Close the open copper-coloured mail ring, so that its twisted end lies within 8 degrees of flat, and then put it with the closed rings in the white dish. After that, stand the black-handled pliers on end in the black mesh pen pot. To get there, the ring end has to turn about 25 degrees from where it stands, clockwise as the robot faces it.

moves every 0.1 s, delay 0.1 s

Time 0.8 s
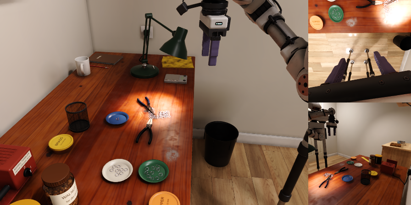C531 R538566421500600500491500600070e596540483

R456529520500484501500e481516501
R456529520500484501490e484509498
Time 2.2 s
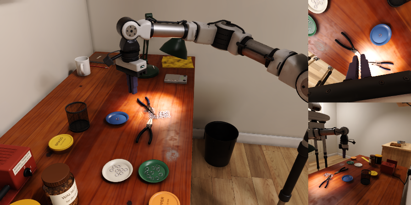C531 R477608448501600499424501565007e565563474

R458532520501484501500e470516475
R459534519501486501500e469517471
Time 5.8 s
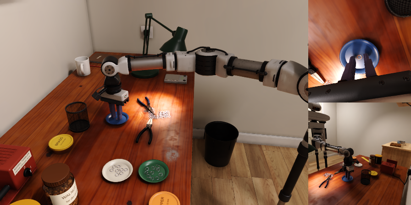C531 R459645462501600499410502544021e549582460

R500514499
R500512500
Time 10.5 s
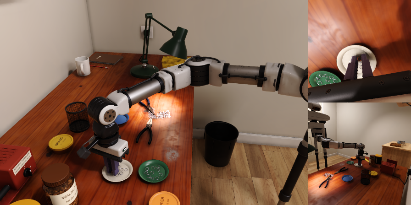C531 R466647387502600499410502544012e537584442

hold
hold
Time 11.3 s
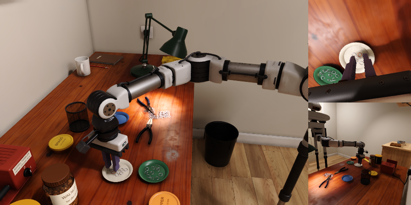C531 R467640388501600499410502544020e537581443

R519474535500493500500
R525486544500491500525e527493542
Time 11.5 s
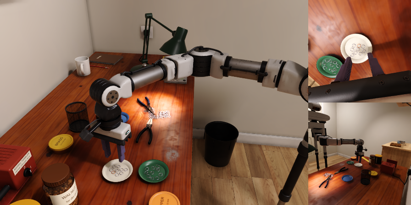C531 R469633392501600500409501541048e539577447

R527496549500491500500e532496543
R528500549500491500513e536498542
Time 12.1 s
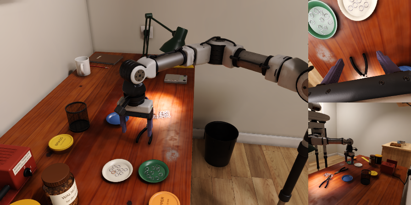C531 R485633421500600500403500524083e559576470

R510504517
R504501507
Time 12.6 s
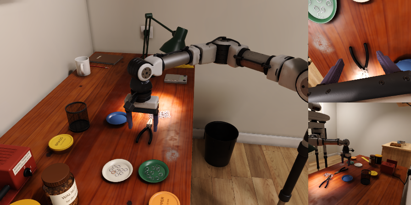C531 R489634428500600500402500520083e566578476

R501519501500499500500e502507501
R501536502500498500500e501515500
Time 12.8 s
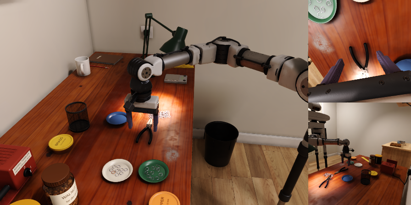C531 R489636428500600500402500520083e566578476

R502539501
R501526500500499500500
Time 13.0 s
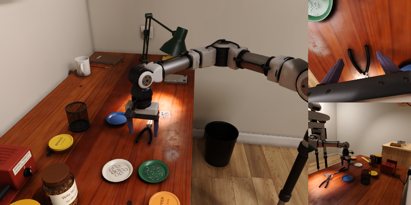C531 R489643428500600500402500519083e566580476

R501513500
hold
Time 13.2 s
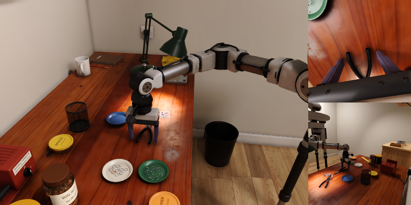C531 R489647428500600500402500518083e566583476

hold
R500500500500500500460
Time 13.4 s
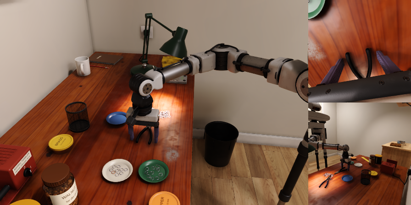C531 R489648428500600500402500518083e566584476

R500499500500500500460
R500500500500500500460
R500500500500500500460
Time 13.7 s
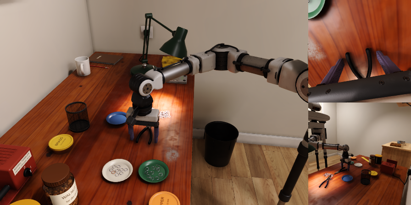C531 R489648428500600500402500518076e566584476

R500500500500500500460
R500500500500500500490
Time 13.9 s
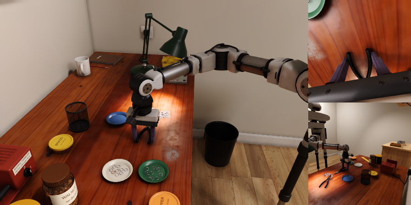C531 R489648428500600500402500518056e566584476

R500500500500500500490
R500500500500500500490
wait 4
R500488502498501501500
R501475505495502501500
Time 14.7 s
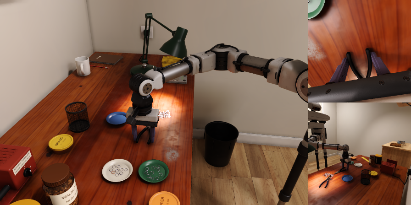C531 R489648428500600500402500518056e566584476

R501460510492504502500e514488510
R502454512489506502500e518488512
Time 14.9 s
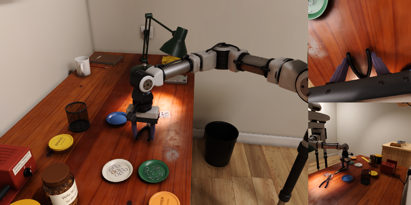C531 R489644429499600497402500519056e568583477

R502452516488507503500e523490514
R503455519488509503500e523494513
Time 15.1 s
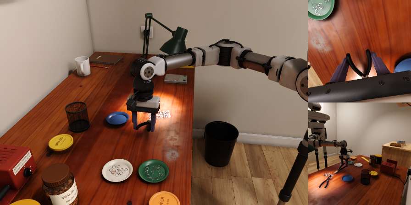C531 R490634432497599490403500523056e571580480

R499455518489511504500e521493511
R495453515489513504500
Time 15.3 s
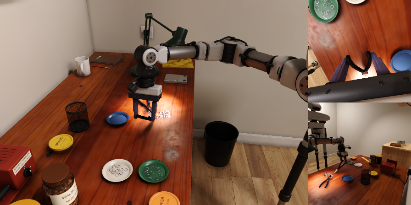C531 R490625435494598482404500529056e576579482

R488452510490515505500e507488504
R483453507490516505500
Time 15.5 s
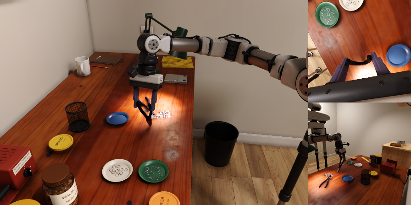C531 R490616438490596475407500537056e579578484

R477458504491517506500
R473464505492518506500e494489497
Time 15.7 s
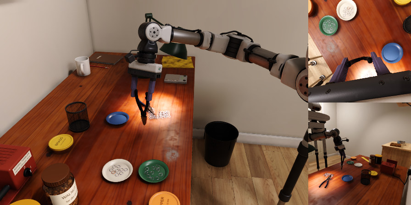C531 R487606440483594470412500547056e580575484

R469471506494519506500e492488496
R467475507495519505500e489488494
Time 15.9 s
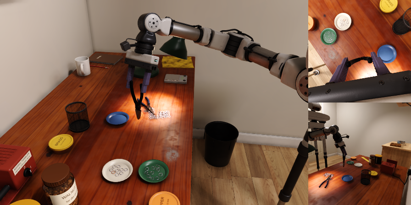C531 R481599441476591466418499558056e578573484

R465478506495519505500e487491493
R463481506496519506500e486492492
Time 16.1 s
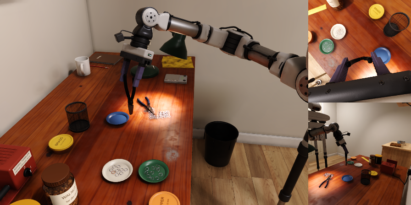C531 R475594442468589467427499568056e576571483

R462483507496519506500e487491492
R463486507496519506500e485491491
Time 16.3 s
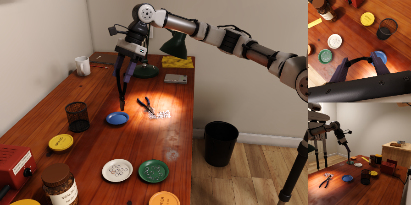C531 R467590443461586468436499577056e574569481

R462488508497520506500e485492490
R461490508498520506500e483492488
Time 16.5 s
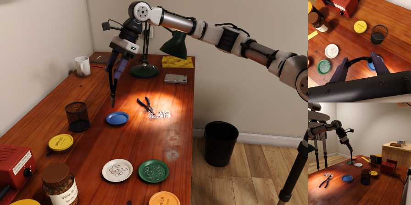C531 R460587444454584471447499584056e571567479

R460493508498520506500e483493487
R460495508498519506500e480493485
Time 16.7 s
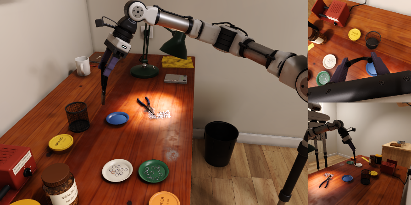C531 R452584446447582477459499591056e567566477

R460499508499520506500e480494484
R460501508499519505500e478495481
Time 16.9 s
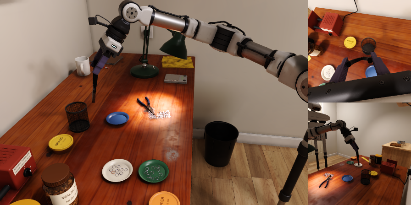C531 R444583447441579483471500596056e564565474

R466502507500517505500
R473501506500513504500
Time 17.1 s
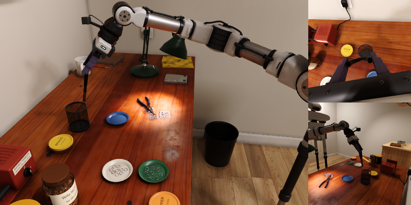C531 R436583449437577490484500599056e559563470

R485501504500508502500
hold
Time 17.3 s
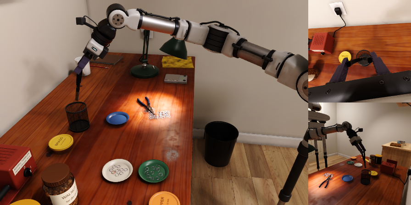C531 R430583450434575496494500600056e556563467

hold
hold
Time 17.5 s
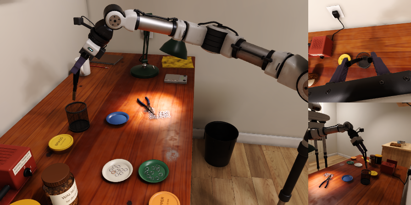C531 R429584450433575498497500600056e555563465

hold
R500511499
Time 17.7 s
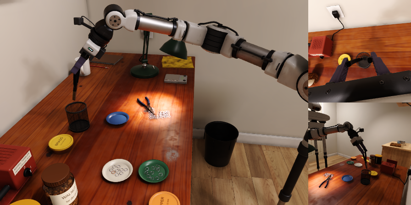C531 R429584450433575498497500600056e555563465

R501523499
R501538499e505518507
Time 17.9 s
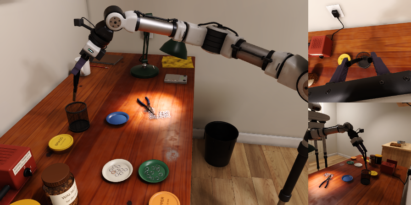C531 R429586450434575498497500600056e555564466

R500545499e506520507
R501548500e505524506
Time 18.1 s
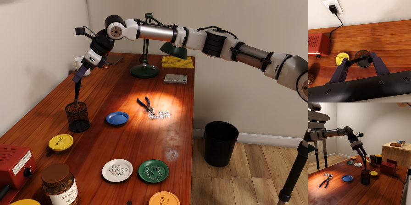C531 R429594450433575498497500600056e555567467

R501546500e503524505
R501536500e503517503
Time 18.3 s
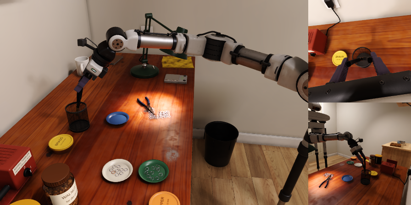C531 R429604450433575498497500600056e556572468

R500521499e502511501
R501512500e502507501
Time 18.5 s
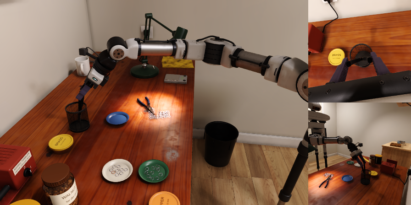C531 R429611450433575498497500600056e557576469

R500507500
R500504500
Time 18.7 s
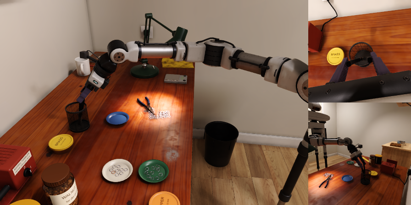C531 R429613450433575498497500600056e557577469

R500502500
hold
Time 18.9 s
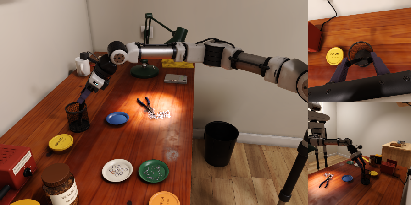C531 R429614450433575498497500600056e557578469

hold
hold
R500499500500500500530
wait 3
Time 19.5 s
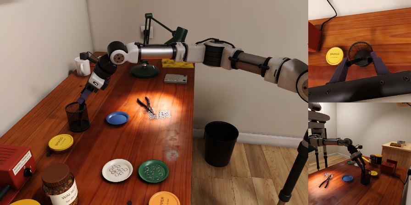C531 R429614450434575498497500600056e557578469

hold
hold
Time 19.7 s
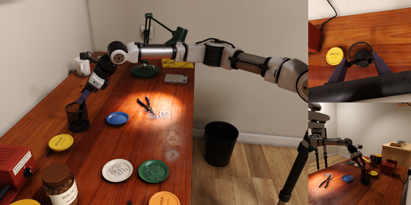C531 R429613450434575498497500600068e557578469

hold
hold
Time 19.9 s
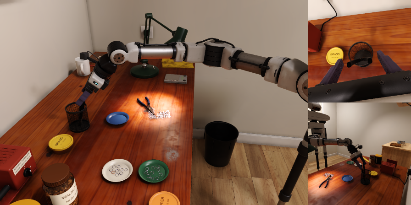C531 R429613450433575498497500600086e557578469

R507493500
R519479500
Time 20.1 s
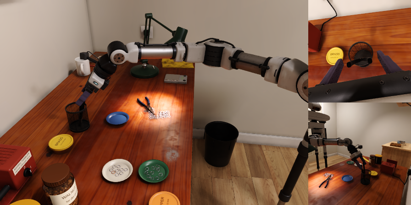C531 R429613450434575498497500600086e557578469

R530467501500500501505
R536465501e529481522
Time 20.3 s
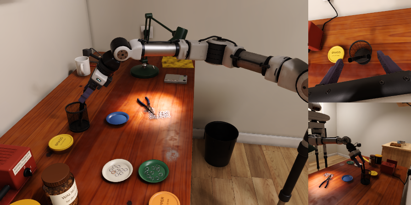C531 R434608450433574498497500600086e559576471

R539469501500500500525
R541474501
